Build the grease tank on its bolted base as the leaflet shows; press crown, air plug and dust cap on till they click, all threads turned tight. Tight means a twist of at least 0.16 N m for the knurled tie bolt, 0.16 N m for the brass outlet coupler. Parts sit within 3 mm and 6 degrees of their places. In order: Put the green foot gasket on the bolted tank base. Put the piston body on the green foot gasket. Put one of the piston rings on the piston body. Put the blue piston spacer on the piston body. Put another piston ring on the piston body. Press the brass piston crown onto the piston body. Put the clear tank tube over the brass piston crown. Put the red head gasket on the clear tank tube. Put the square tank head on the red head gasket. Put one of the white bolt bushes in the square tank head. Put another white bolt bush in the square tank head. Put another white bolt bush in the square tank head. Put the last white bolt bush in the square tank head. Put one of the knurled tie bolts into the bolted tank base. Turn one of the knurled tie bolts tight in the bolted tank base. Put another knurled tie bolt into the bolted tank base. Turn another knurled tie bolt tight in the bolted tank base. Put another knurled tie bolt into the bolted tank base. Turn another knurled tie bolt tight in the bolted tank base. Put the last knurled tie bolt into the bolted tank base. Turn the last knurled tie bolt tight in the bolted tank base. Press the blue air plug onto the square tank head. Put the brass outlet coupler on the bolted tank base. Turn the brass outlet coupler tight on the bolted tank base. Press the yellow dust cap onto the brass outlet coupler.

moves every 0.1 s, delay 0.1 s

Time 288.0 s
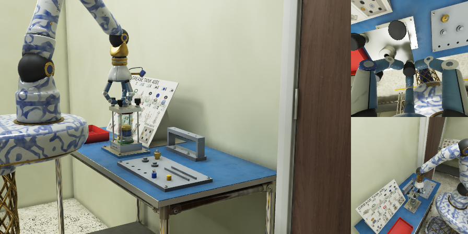C511 R450573685501600500490500400029t500477631i520510632m481511632e406456644

R500500500500446501500
R500500500500446500500
R500500500500445500500
R500500500500446501500
R500500500500446501500
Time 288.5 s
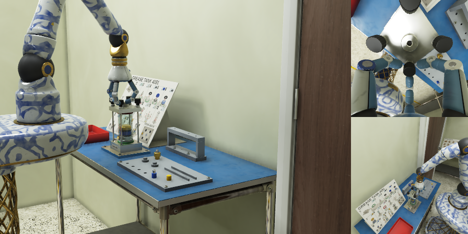C511 R450573685501600500581499442034t500475632i521513632m478513632e409455642

R500500500500446500500
R500499499500446500500
R500499500500445501500
R500500500500446501500
R500500500500445500500
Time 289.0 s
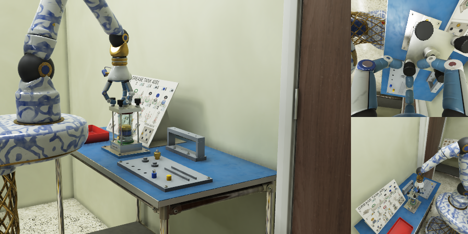C511 R450573685501600500591499541034t500475632i521513632m478513632e411455640

R500500500500445500500
R500500500500446500500
R500500500500446501500
R500500500500446501500
R500499500500446500500
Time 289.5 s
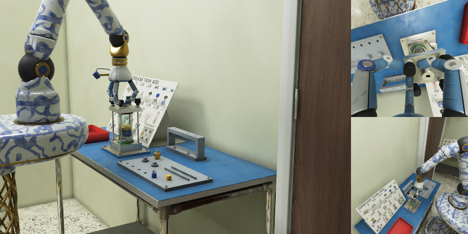C511 R450573685501600500509500600034t500475632i521513632m478513632e414456637

R500499500500445500500
R500500500500445500500
R500500500500445500500
R500499499500446500500
R500499499500450500500
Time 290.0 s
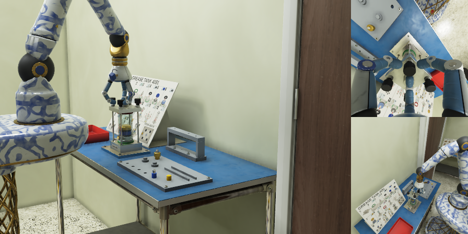C511 R450573685501600500418501557034t500475632i521513632m478513632e417456635

R500500500500470500500
R500500500500490500500
hold
R500500500
Rt500503500i498499500m502499500
Rt500505500i496498500m504497500
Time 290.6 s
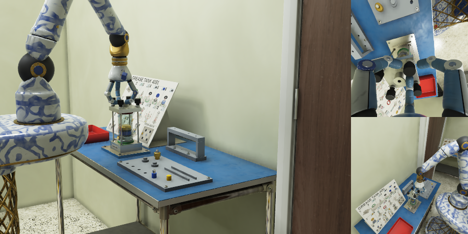C511 R450573685501600500402501522034t500475632i521513632m478513632e419456634

hold
R500500500500501500500t500504500i496498500m504497500
Ri496497500m504498500
R500500500500501500500t500503500i496497500m504498500
R500500500500504500500t500498500i500499500m501500500
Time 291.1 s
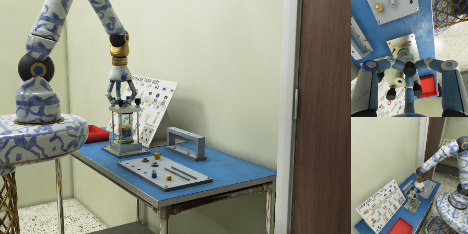C511 R450573685501600500403501523023t500481632i517510632m483510633e419456634

R500500500500512500500t500505496i491495494m509495494
R500500500500521500500t500512492i482490486m518490486
R500500500500536500500t500518488i477487479m523486479
R500499500500549500500t500514491i479490483m519488483
R500499499500554500500t500516489i477489480m520486481
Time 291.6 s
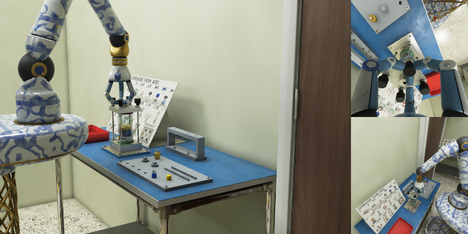C511 R450573685501600500417501555019t500482631i516508632m486509632e418456635

R500499499500554500500
R500499499500554500500
R500499500500555500500
R500499500500555500500
R500499500500554499500
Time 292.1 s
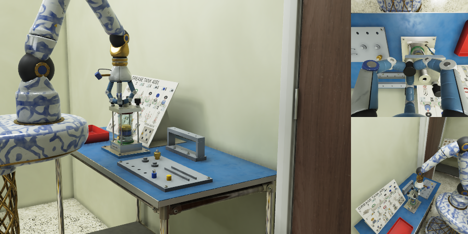C511 R450573685501600500507500600019t500483631i516508632m486510632e415456637

R500499500500555499500
R500499500500554500500
R500499500500555500500
R500499500500555499500i476490480m519485481
R500499500500554499500
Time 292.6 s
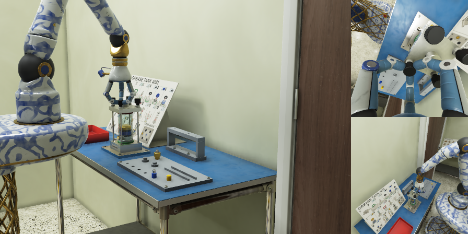C511 R450573685501600500590499543019t500482631i516508632m486510632e412456640

R500499500500554500500
R500499500500555500500
R500499500500555499500
R501499500500554499500
R501499500500554499500
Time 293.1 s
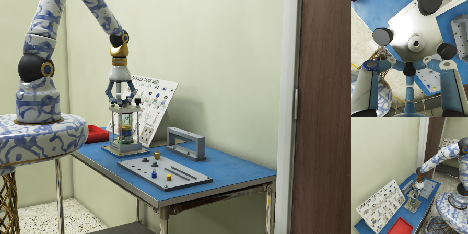C511 R450573685501600500581499442019t500482631i516508632m486509632e409456642

R501499500500555499500i476491480m519484481
R501499500500551500500
R501499500500532500500
Ri473495480m517480481
hold
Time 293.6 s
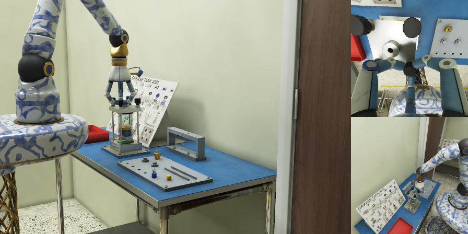C511 R450573685501600500506500400020t500482632i518504632m488513632e407456644

R501499500500501500500i472496479m515478480
hold
Rt500512492i478495484m515483485
Rt500504497i492499496m505494496
Rt500499500i501500500m500500501
Ri501501500m499501500
R501498500500500500500t500498500i502501500m498501500
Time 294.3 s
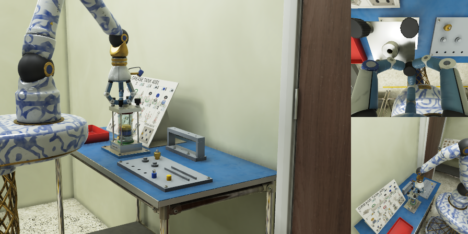C511 R450573685501600500504500400022t500481632i519504632m488513632e407456644

R501493500t500498500i502502500m498501499
R501487498t500494500i505504500m494502499
R503482492i503505500m492501499
R507481484i501505500m494499500
R513485473i500504501m496498501
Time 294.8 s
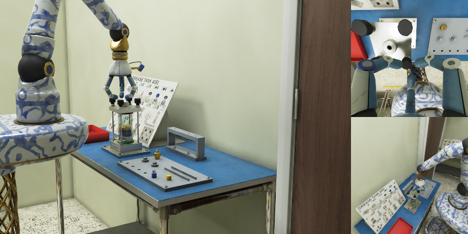C511 R451567682501600500504500400033t500475632i523509632m480515632e405454640

R516490465
R516494464t500500501
R516495467i500501500m500499500
R512496475
R508498483
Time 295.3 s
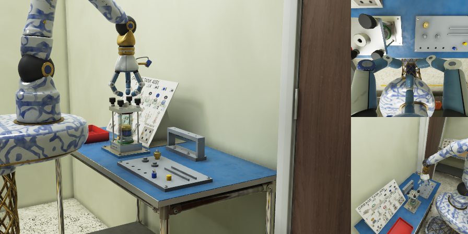C511 R459562665501600500504500400035t500474633i522512633m478513632e404452630

R504499491
hold
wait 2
Rt500498502i502501502m498501502
Rt500487509i512507510m488507510
Rt500469515i530518516m470517516
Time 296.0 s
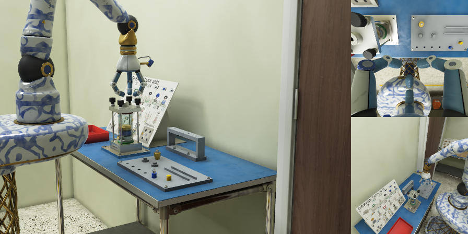C511 R461562661501600500504500400036t500474633i522512633m478513633e404451629

Rt500452511i540523512m460523512
Ri536521504m464521504
Rt500475499i522513498m478513498
Rt500489498
hold
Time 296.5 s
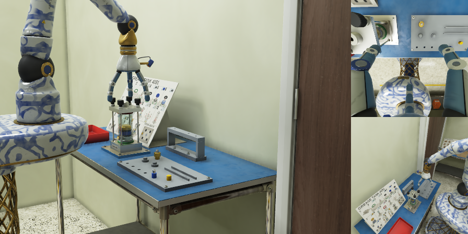C511 R461562661501600500504500400139t500423648i568539648m432539648e404451629

Rt500497499
Rt500499500
R500497500t500511500i496498500m505497500
R500491500t500513500i491495500m510494500
R501487498t500511500i490494500m510494500
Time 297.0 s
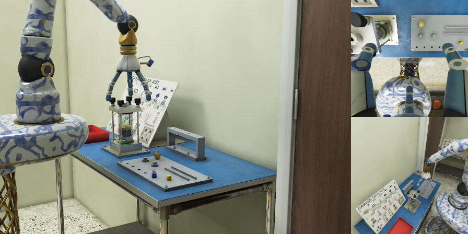C511 R461562661501600500504500400142t500420647i570540647m431540647e403451628

R501488497500499500500t500507499i491495499m509494499
R502491495t500506500i491495500m510494500
R504492492500498500500t500505500i491495500m510494500
R506499488500496500500t500505500i490494500m511494500
R508510482500494500500t500506500i491494500m510494500
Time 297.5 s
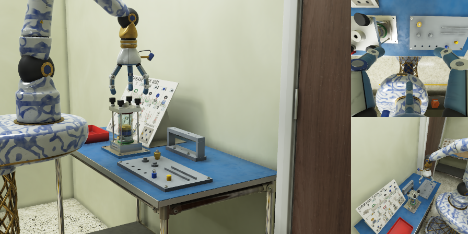C511 R462556659501600500506500400110t500435647i554531647m447530647e401451625

R510518479500493500500t500507500i490494500m510494500
R511521477500493500500t500508500i490494500m511494500
R511522476500493500500t500509500i490495500m511494500
R510523476500492500500t500509500i490494500m511494500
R511523477499492499500t500509500i489494500m510494500
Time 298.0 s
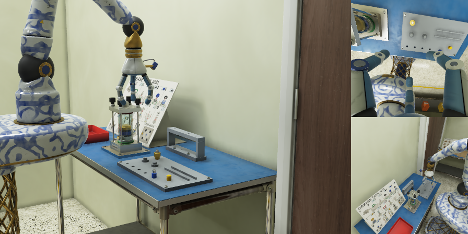C511 R467565647501600500519500402079t500446647i540523647m463521647e407452628

R511523477499493499500t500510500i489494500m511494500
R510523477500493500500t500512500i489494500m511494500
R510524476500492500500t500512500i489494500m509495500
R510523477500492499500t500513500i495497500m505497500
R510523477500493499500t500513500i495497500m503498500
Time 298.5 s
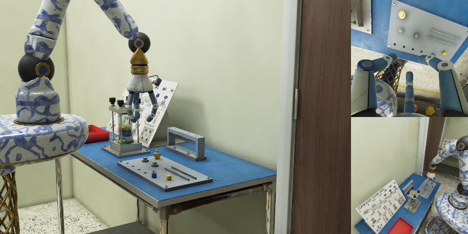C511 R473578634500600500534500406045t500463647i524514647m478513647e418456632

R511523477500492500500t500504499i497498499m502499499
R511523477500492500500t500507497i487492495m511493495
R510523477500493499500t500503500i499499500m501500500
R510523477500493499500i501501501m498501501
R510522478500493499500t500502501
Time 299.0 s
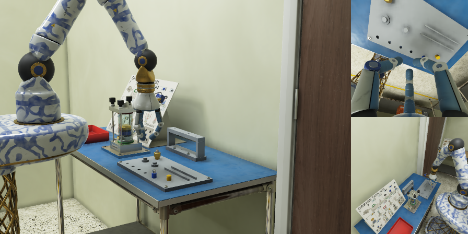C511 R479592621501600500547499412022t500476645i514508645m486508644e433462630

R510522478500493499500t500505498i494497497m505497497
R509520480500493499500t500502500i501501500m499501500
R508518483500494500500
R507514486500495500500m496502502
R505511488500496499500i502501501
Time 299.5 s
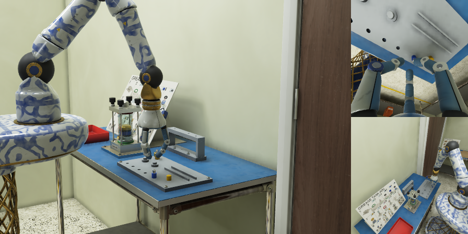C511 R484603610501600500558499419025t500479646i517510646m483510645e446470623

R503508492
R501504496500499500500
hold
R500499500
hold
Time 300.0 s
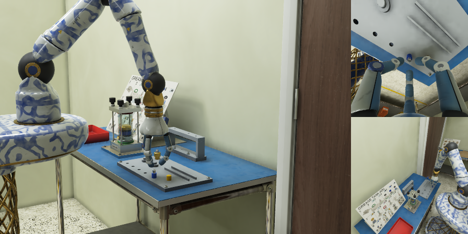C511 R485607606501600500562499421028t500478647i519511647m481511647e449473619

R500503500
R499510500
R499516500
R499520500
R500519500
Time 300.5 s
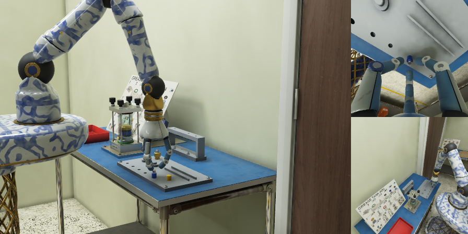C511 R485611606501600500562499422028t500478647i519511647m481511647e452476619

R500514500
R499509500
hold
hold
Rt500499500
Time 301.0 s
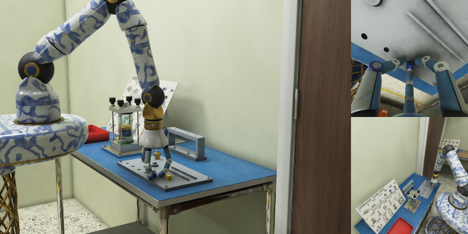C511 R485617606501600499562499422028t500479646i519511647m481511646e456480617

hold
R500500500t500504500i496498500m504498500
R500497500
R500495500t500505500i496497500m504498500
Rt500505500i496497500m504498500
Rt500505500i496497500m504498500
Rt500505500i495498500m504498500
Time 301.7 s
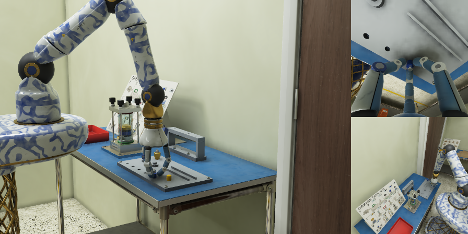C511 R485616606501600500562499421018t500484646i515508647m485508647e455479617

Rt500505500i497499500m502499500
Rt500505497i492496495m508495495
R500496500t500516490i478487484m522487485
R500490500t500525482i468481471m533481472
R499484503500497500500t500527481i467480470m534481470
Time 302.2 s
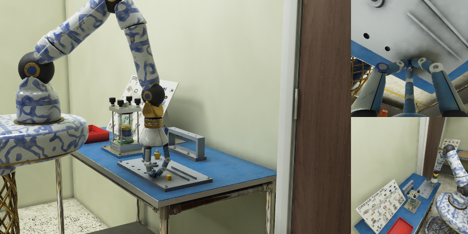C511 R485615606501600500562499421010t500488646i511507646m487506646e455479617

R498480510500491500500
R497476521500484500500i468480472m534482471
R495474533500477500500
R494474540499473500500t500525483
R494475544499471501500
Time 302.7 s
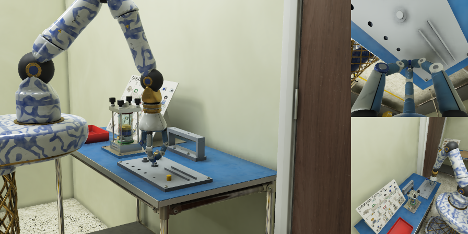C511 R484604615502600500579498438009t500489645i511507645m488506646e446470623

R494476545500472501500
R493476545500472501500
R491475544500471500500
R490475544500472500500
R489476543500472501500
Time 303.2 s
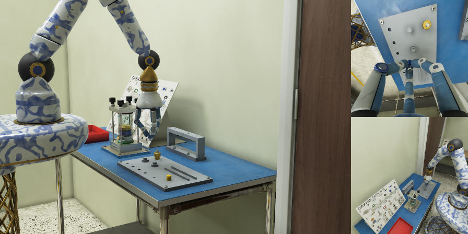C511 R480590640502600499599498489009t500489645i511507645m488506646e432462632

R487476544500472501500
R484475543500472501500
R482475542501471501500
R480476540501472501500
R478476539500472501500
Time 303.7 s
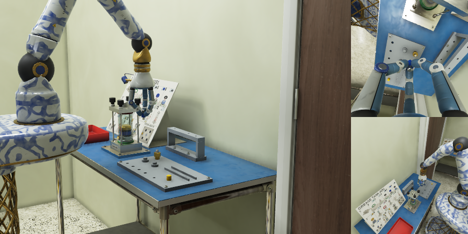C511 R473577662502600499593499538009t500489645i511507645m488506646e421457634

R477476539500472501500
R477476539500471501500
R477477539500472501500
R477480538500473501500
R480488532501477501500
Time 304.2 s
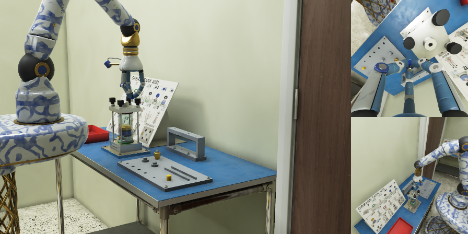C511 R459563686501600499554500584009t500489645i511507645m488506646e414455636

R486499522501484500500m535483471
R492504512500490500500
R497503505
hold
R500500500501500500500
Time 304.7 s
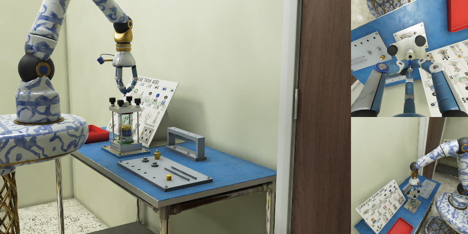C511 R453561697501600499529501596009t500489645i511507645m488507646e414456640

hold
hold
R500505499
R500510500
R500511500
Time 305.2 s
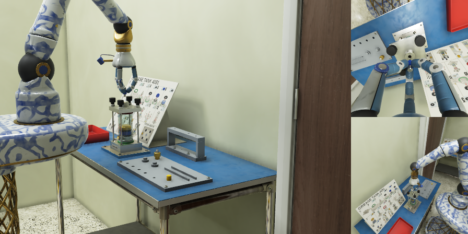C511 R453562697502600500529500596009t500489645i511507645m488507646e415456640

R500510500
R500508500
R500507500
hold
hold
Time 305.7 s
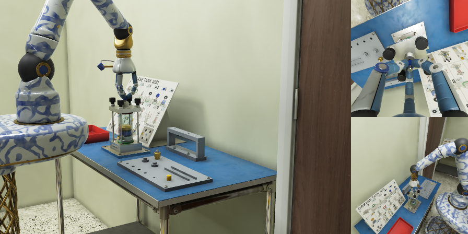C511 R453567697501600500529500596009t500489645i511507645m488507646e417458642

hold
R500503500
R500507500
R500508500
R500509500
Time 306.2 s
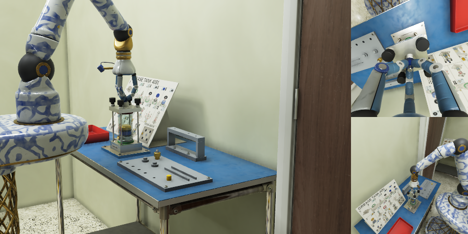C511 R453568697501600500529500596009t500489645i511507645m489507645e417458642

R500512500
R500514500t500525483m533481472
R500513500
R500513500
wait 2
R500508500
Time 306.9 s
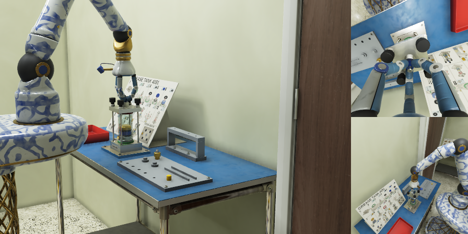C511 R453569697502600500529499596008t500489644i511506645m489506645e418458643

R500504500
R500500500
R500496500
R500496500
Ri467481471
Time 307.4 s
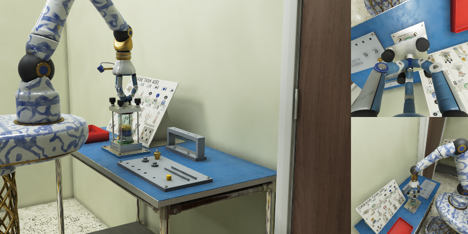C511 R453568697501600500529500596009t500489645i511506645m488506645e417458642

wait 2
Rt500514492i481489488m519489488
R500497500t500500499i499500500m501500500
Rt500499500i501500500m499500500
R500496500t500499500i501501500m499501500
R500490500t500499500i501501499m499501499
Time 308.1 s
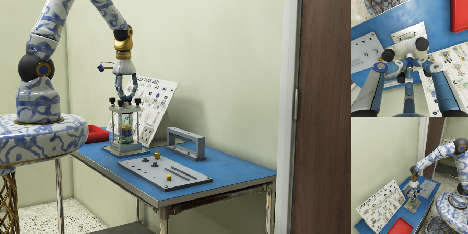C511 R453568697502600500529500596014t500486646i513507646m486507647e417458642

R500483499t500498499i501501499m499501499
R504479494499501500500t500491500i508504500m493504500
R510478488498502499500t500490501i509505501m492505501
R520492478497503498500t500491501
R528509469496503497500t500495501m496503501
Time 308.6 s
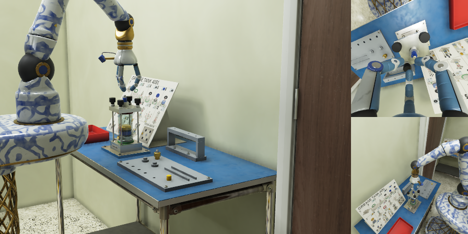C511 R456558693503600498531501595029t500477646i520511646m480511646e414455638

R532519466496503497500i502501500
R531523467497503497500
R529525467497504497500
R529526467496504497500
R528528469496503496500
